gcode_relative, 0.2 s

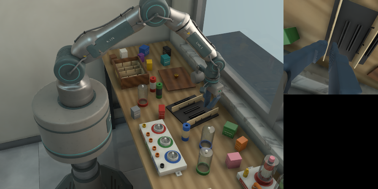R 655 16 93, -1 -1 -100, -43 90 0, 10. Base. Camera 249 -1014 1000, 6 78 -62, 100 -9 -1

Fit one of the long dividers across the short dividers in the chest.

G91 G1 X-0.9 Y1.5 Z-25.2
